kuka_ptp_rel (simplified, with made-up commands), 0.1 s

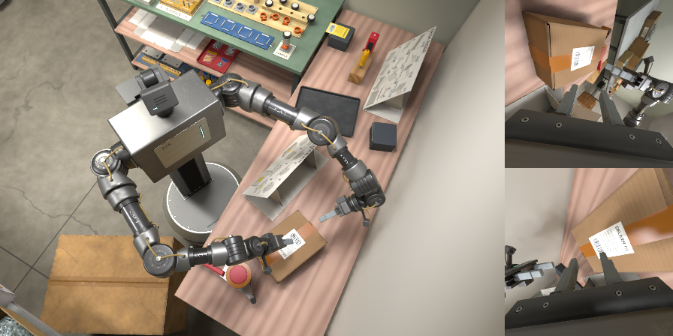R joints 87 9 -95 78 -41 0 -1, 620 102 989, 22 64 -74, -26 -69 -68, 40. L joints 95 28 -132 40 -35 89 -49, 637 280 1021, -25 -80 -55, 0 -57 82, 40. Torso joints 764. Base. Camera 753 -124 2342, -32 22 -92, 60 80 -2

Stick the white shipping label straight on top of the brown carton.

R: PTP_REL {A1 0.93, A2 1.48, A3 0.31, A4 1.29, A5 -0.63, A6 0.67, A7 0.34}
R: GRIP(49.6)
L: PTP_REL {A1 -0.15, A2 -0.07, A3 -0.09, A4 -0.29, A5 0.17, A6 0.20, A7 0.04}
